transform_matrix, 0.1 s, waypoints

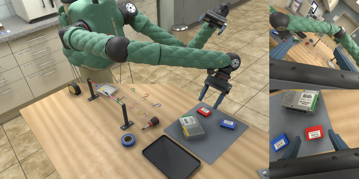R 938 -113 52, -11 -63 -77, -99 17 0, 73. L 772 168 288, 18 -98 -7, -90 -20 39, 110. Camera 1287 -877 749, -60 54 -59, 73 68 -11
right matrix: -0.133 -0.985 -0.108 0.938 -0.755 0.171 -0.633 -0.113 0.642 -0.002 -0.766 0.052; gripper: 0.073
left matrix: 0.398 -0.899 0.183 0.772 0.008 -0.195 -0.981 0.168 0.917 0.392 -0.070 0.288; gripper: 0.110

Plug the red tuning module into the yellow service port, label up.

right matrix: -0.132 -0.985 -0.108 0.937 -0.754 0.171 -0.634 -0.121 0.643 -0.002 -0.766 0.021
left matrix: 0.397 -0.899 0.183 0.772 0.008 -0.196 -0.981 0.169 0.918 0.391 -0.071 0.288
